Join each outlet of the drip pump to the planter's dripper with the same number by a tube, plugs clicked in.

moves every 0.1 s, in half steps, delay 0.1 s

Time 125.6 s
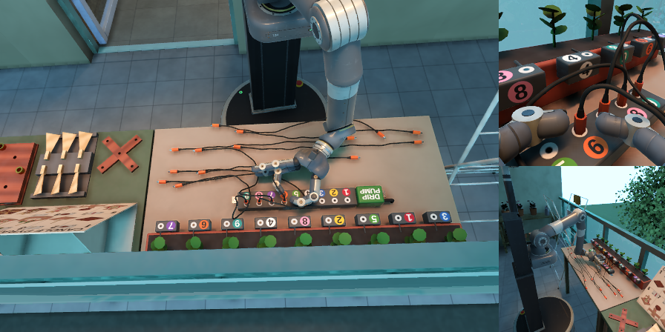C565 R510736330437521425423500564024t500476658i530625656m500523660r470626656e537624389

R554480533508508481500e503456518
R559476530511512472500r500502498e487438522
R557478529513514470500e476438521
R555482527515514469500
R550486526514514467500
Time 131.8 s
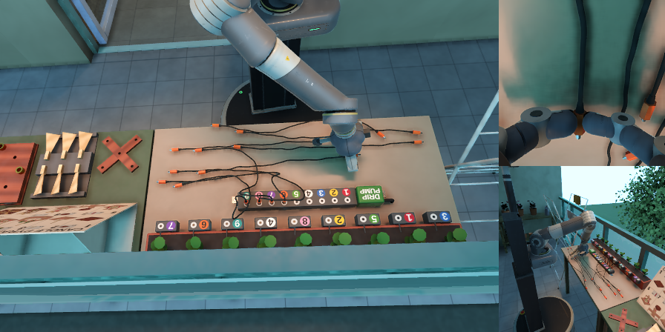C565 R567743369532595499503499600004t500483658i530618662m500511660r470616665e475613397

R467468494489488528500i500492505m500491495
R465472491487488530500i500494504m500490495r500501499
R460474490485488531500t500507496i500495504m500489494
R461476492486488533500i500496503
R461478492488488532500t500508496m500488493e545466515
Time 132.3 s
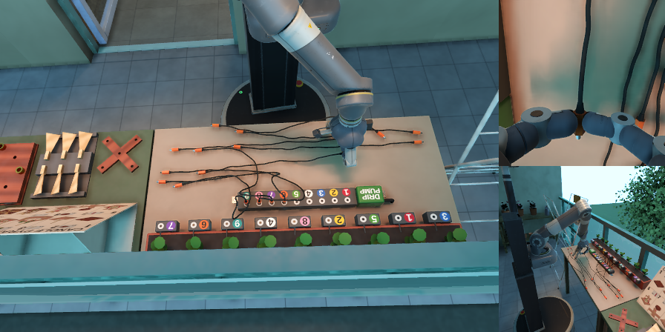C565 R559735367510599491493510599004t500484658i530609669m500511660r470609669e487597402

R462478487487488530500m500487493
R461478483487488530500t500509495m500487492
R461478483486488533500m500486492
R462478481486488533500m500485491
R463480478488488532500t500510494m500484490
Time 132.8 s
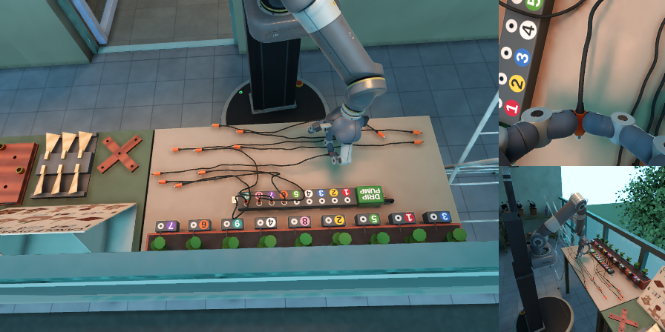C565 R545728362481595476475518595003t500484658i530606671m500511660r470609669e499589407

R465480476486488533500
R467480476485488531500e535500499
R467480476485488531500t500511493m500482489r500504497
R466480474487488530500
R470480471488488532500t500512493i500498501m500481488
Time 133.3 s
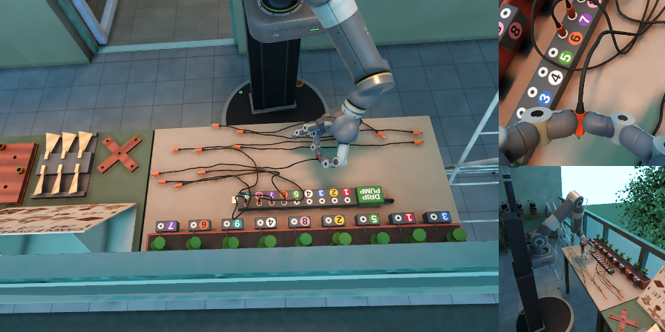C565 R535722355458582461458521588003t500484658i530606671m500511660r470609669e509587407

R471484468486488533500
R471488466485488531500t500513492i500497502m500480487r500503498
R470494464485488531500e529528478
R470502464485488531500i500497501m500478486r500502498
R474512463485488531500t500514491m500478485
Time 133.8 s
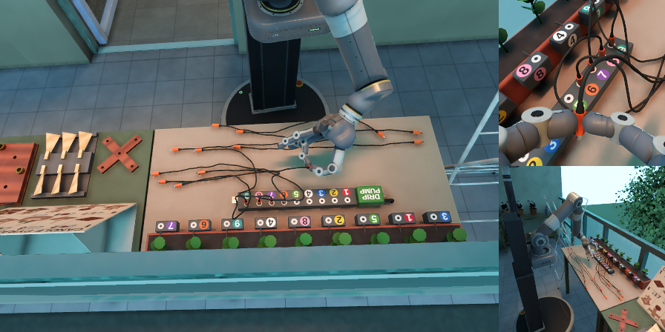C565 R526717346442561445442516580003t500484658i530603672m500511660r470610669e518591404

R478518464485486531500i500497501m500477485
R481526468485486531500t500515490m500477484r500502499
R484532469485488531500
R488538470485488531500t500516490i500498501m500476483e547582465
R491540473487488528500t500516489i500497502m500475482r500502499
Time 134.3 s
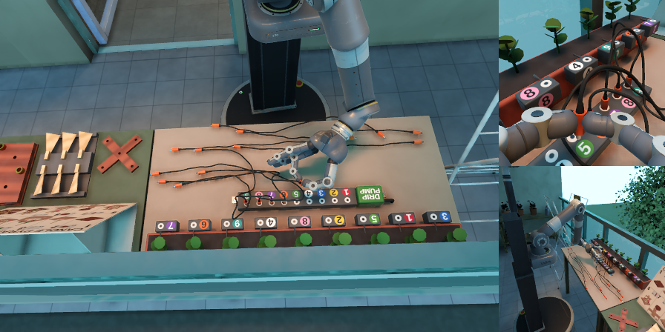C565 R520722335436534431429507570003t500484658i530600674m500510660r470607671e530606395

R493536479491492521500
R496528485493494514500t500517489i500497502m500474481
R495522489t500516490i500497501m500474482r500499500
R496516491t500513493i500495502m500479487r500498501
R498508494t500510495i500495502m500484491r500495503
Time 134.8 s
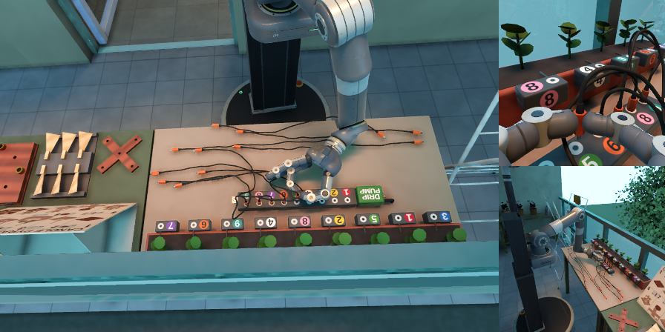C565 R518730330437517425423500564003t500484658i530596676m500510660r470608670e538623390

Rt500509495m500486492r500493504
Ri500499500r500495503
Ri500501499
hold
hold
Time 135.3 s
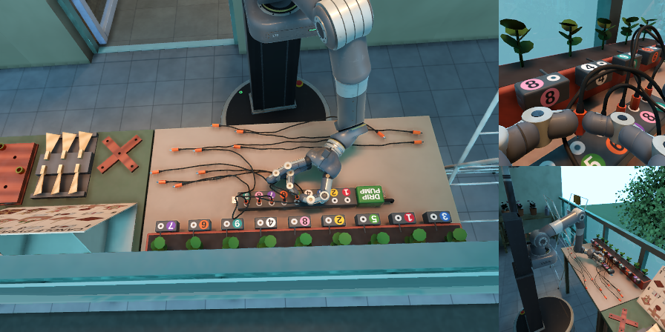C565 R518731329437518425423500564003t500484658i530592677m500510661r470602674e538624390

Ri500502500
R498502501498500501500
R498508501497500503500
R499514498495500505500
R501518496493500506500
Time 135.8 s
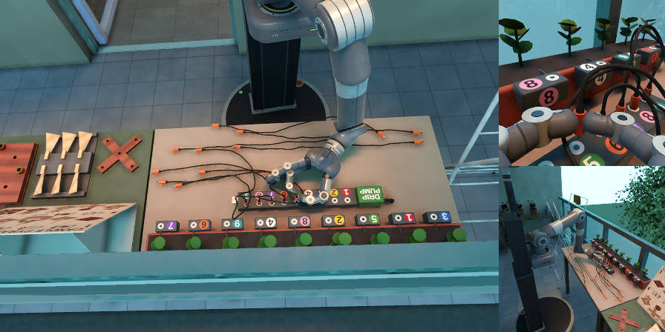C565 R518732329436516424423500564003t500484658i530595677m500510661r470602674e539625390

R499518498493500504500e513536495
R500514500497500503500
R500510500
R500508500
R500508500
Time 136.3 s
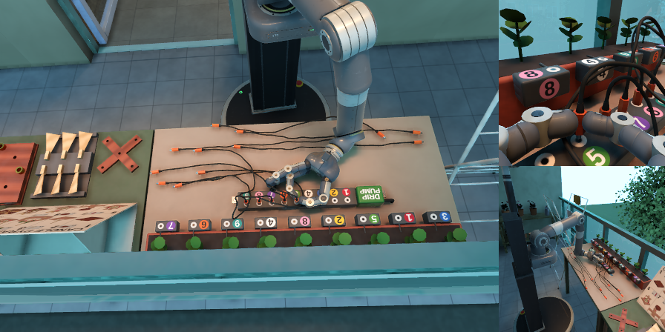C565 R518736328436511424424500564003t500484658i530594677m500510661r470602674e542632389

R500508500
R500508500t500510494i500500499m500483490
R498510501t500512493m500481488
R498510501t500514492m500478486
Rt500515491i500501500m500476484
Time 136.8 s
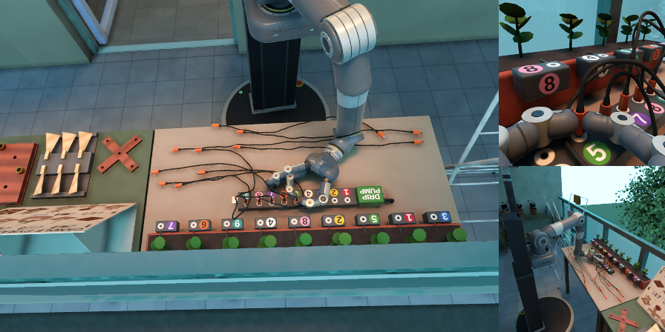C565 R518738328436511424423500564003t500484658i530594676m500510661r470602674e543634388

Rt500517489m500473481
Rt500518489m500472480
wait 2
Rt500518488
hold
R501508502
R504514507
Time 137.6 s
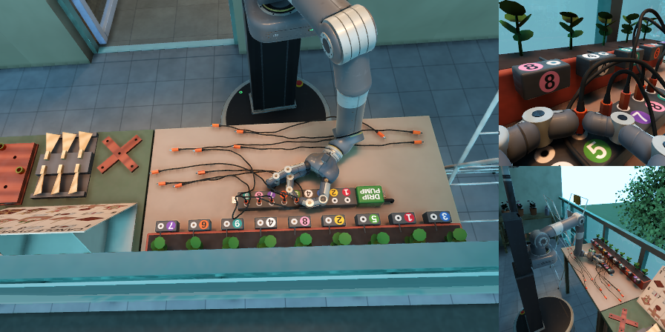C565 R518738328436511424423500564002t500485658i530595676m500511661r470602674e543634388

R506520509
R504524507500500500500
R504526507t500519488m500471479
R504532507
R504532507
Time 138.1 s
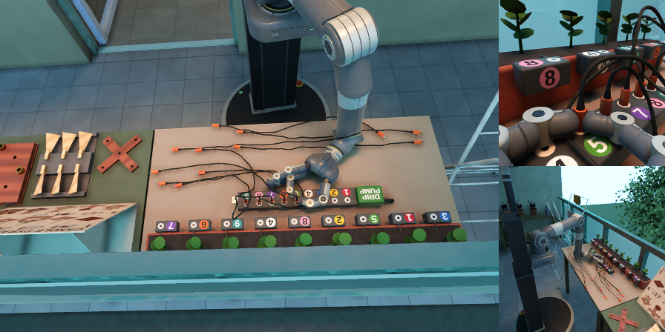C565 R518740329436509424423500564002t500485659i530595676m500511661r470602674e544637388

hold
hold
R502530508
hold
hold
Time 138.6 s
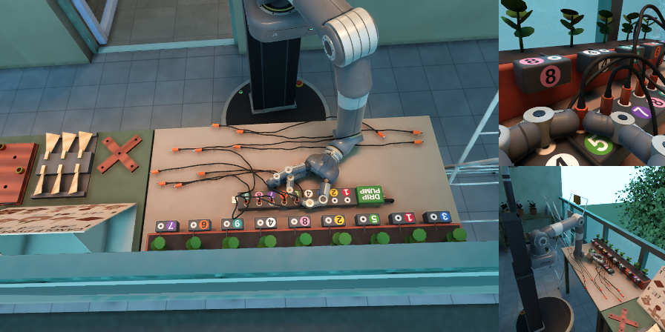C565 R518740329436509424423500564002t500485659i530595676m500511662r470602674e544637388

hold
hold
R502522506e497512497
R501514504
R501506502
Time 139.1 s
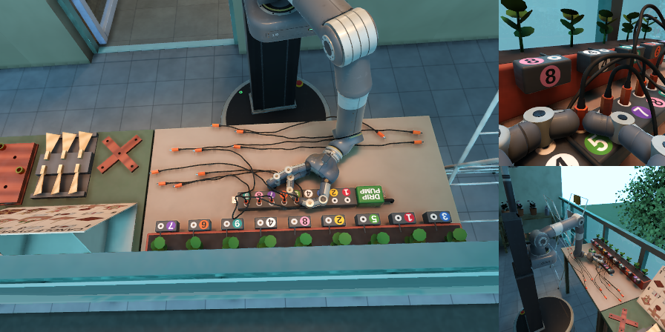C565 R518740329436510424423500564002t500485659i530595676m500511662r470602674e543637388

R501500502
R501498502
hold
hold
R500502500t500517488i500502499m500473480r500502499
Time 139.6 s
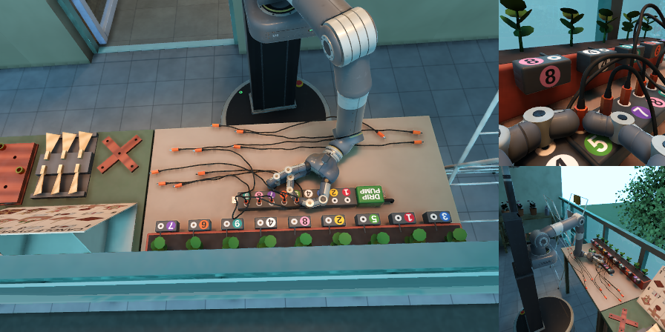C565 R518740329436511424423500564002t500485659i530595676m500511662r470602674e543636388

R500504500t500508494i500513493m500486489r500510493
Rt500496499i500524485m500503496r500513492
Rt500490501i500522486m500511499r500520486
Rt500489501i500516489m500512499r500519485
Rt500489501i500510492r500515487
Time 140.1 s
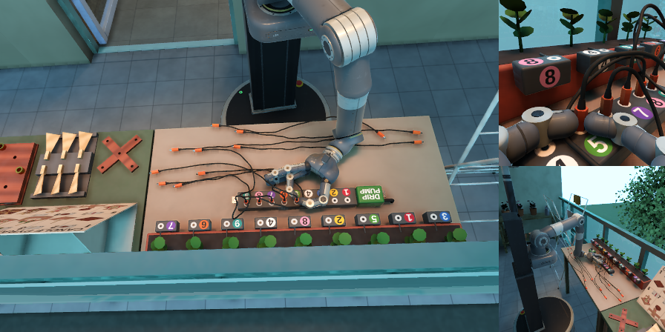C565 R518740329436510424423500564007t500483658i530615665m500514659r470613666e543636388

Rt500491500m500503500r500511489
Rr500508492
Rt500494500r500505495
hold
Rt500496501r500500501
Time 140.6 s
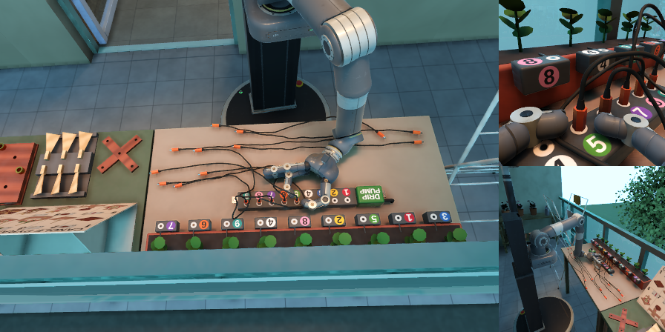C565 R518740329436510424423500564024t500474656i530624657m500522660r470630651e543636388

Rt500497502r500498502
Rt500498502r500497503
Rr500496503
Rt500499502
R502504499t500500502
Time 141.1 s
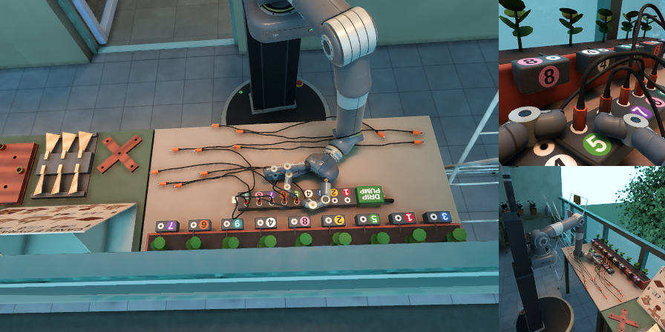C565 R518740329436511424423500564025t500474657i530625657m500522660r470625657e543636388

Rr500502498
Rt500500502r500504496
R503502503t500500501r500505495
R506500507t500500501r500505494
R512496513t500501500r500506493
R518490520r500506492
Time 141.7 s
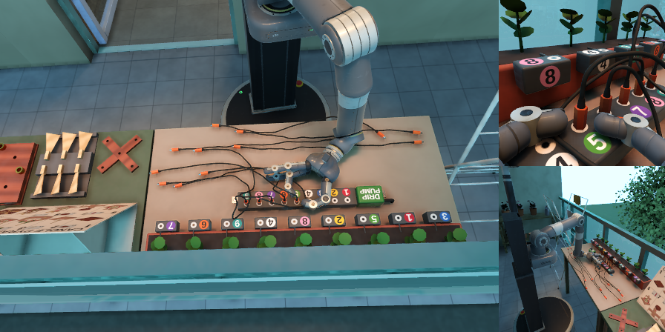C565 R519739329436511424423500564024t500474659i530625657m500522660r470622659e544635389

R529484525501500498500r500506492e513480509
R539478529507500494500t500501499r500507491e505462511
R547472531515498488500r500503496e491442513
R556472531522496482500r500502498e472426513
R558474526527496478500r500501499e458424513
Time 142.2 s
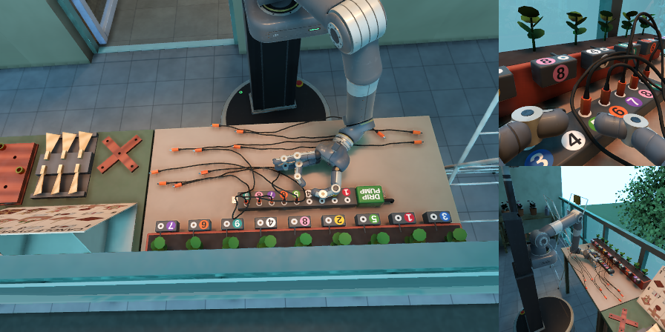C565 R528735337438519424423500563023t500475659i530625657m500522660r470624658e545626391

R560478526529498478500e456432513
R562484525529498478500e458442513
R565488527529498478500r500504496e457452511
R565490529529500478500e461462510
R565492529529502478500e465470507
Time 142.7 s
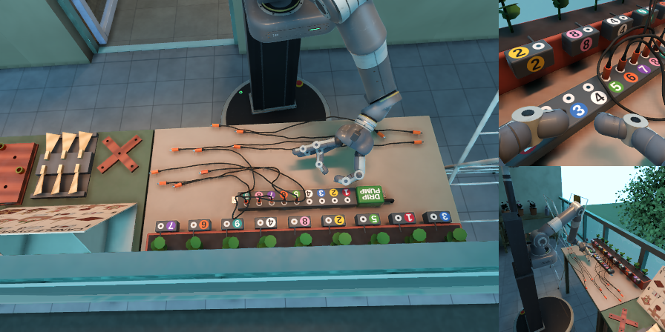C565 R546730345447550432421500561023t500476658i530625657m500522660r470622659e535609395

R568496530531502477500e468478504
R568498530531504477500e471486501
R566498530529506478500e475496498
R568498532529508478500e476502494
R568500532529508476500
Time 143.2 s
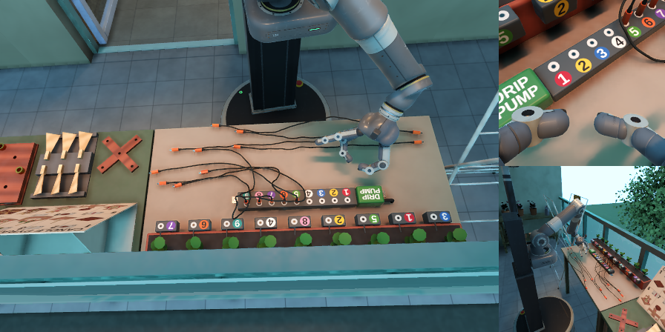C565 R565729354458576451423498564023t500476658i530625657m500522660r470622659e527604396

R566500530529510476500
R568500532527512476500
R568500532525514475500e486522485
R566500530525514475500e483526484
R566500530525516475500e486526485
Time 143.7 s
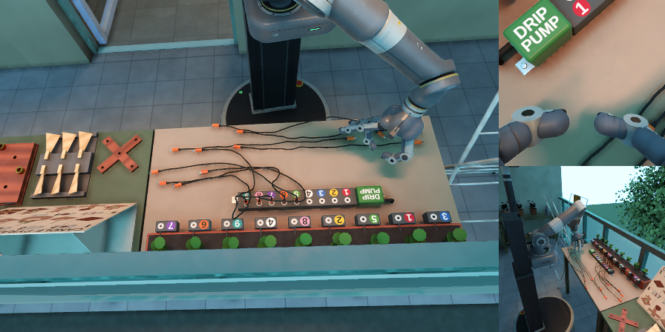C565 R584729364473593477429497571023t500476658i530625657m500522660r470622659e524607394

R566498532523516476500e488526485
R566498530520516474500e486526485
R563500529520518472500e486528485
R564502531520518472500e481530484
R564506531518518473500
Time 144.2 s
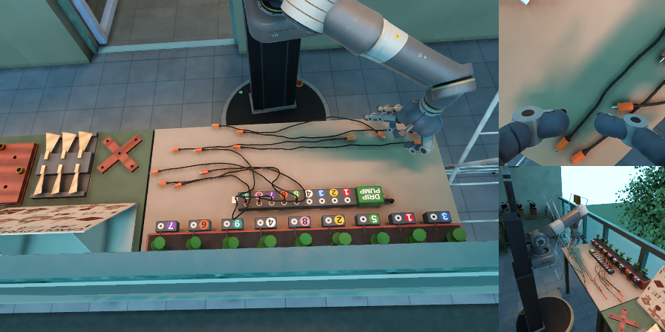C565 R603729373495600500441497581023t500476658i530625657m500522660r470622659e521614390

R561512530516518473500
R557522527515518471500
R547534523513518472500
R529538515510514477500
R512538507508510483500
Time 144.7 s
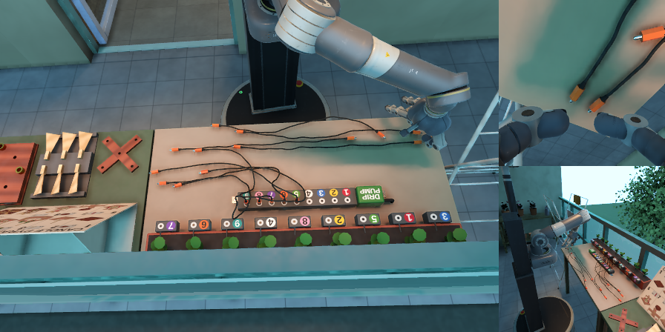C565 R621733381521597513455498589023t500476658i530625657m500522660r470622659e518623386

R501532502503506489500e479536489
R498526501e486524493
R498514501501500498500
hold
hold
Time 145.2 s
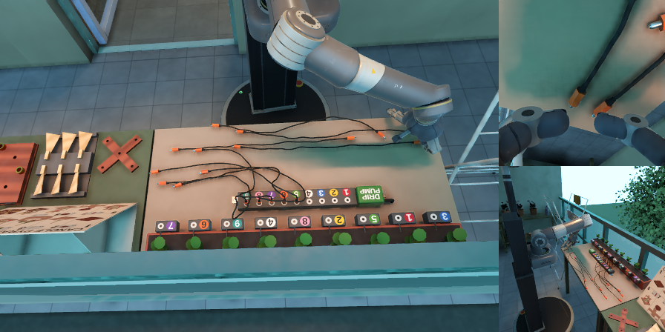C565 R622741382531594516459498591023t500476658i530625657m500522660r470622659e514631383

hold
hold
R508504500500508500500
R516506498500516500500
R522508498498522501500
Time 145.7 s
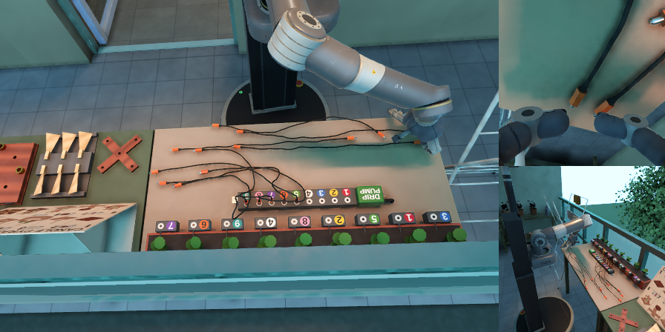C565 R624741382531594515463498593023t500476658i530625657m500522660r470622659e514631383

R524510498500526500500
R527510499500528500500
R528510497500530500500
R527514499500530500500
R522516498498528499500
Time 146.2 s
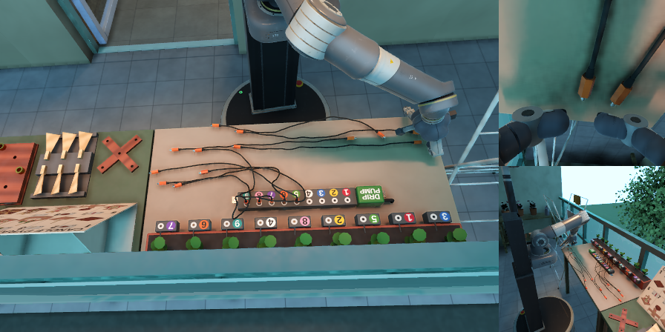C565 R631744381534594506489497599023t500476658i530625657m500522660r470622659e524626386

R512522499498518499500
R498524501
R482518501500502500500
R471506501
R466502505
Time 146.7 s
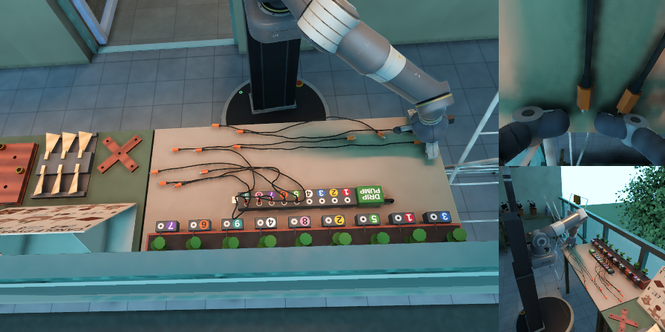C565 R631749381535594501501498600022t500476658i530625657m500522660r470622659e530623388

R466502505e472494497
R472502503m500500501
R476504502
R484506500
R487506499
